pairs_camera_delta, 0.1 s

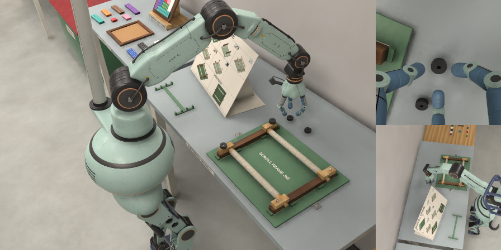R 417 -60 1507, 10 74 66, 91 -34 25, 41, tips 0 -29 147, 24 14 147, -24 14 147. Base. Camera 1047, -10 -74 -66

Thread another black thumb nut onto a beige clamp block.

position x=+1 y=+11 z=+11 rotation rx=-0.5 ry=+0.0 rz=+0.0 grip=-12 thumb thumb_x=+0 thumb_y=+4 thumb_z=-1 index index_x=-5 index_y=-3 index_z=-1 middle middle_x=+5 middle_y=-2 middle_z=-1 | base forward=+0 left=+0 turn_left=+0.0
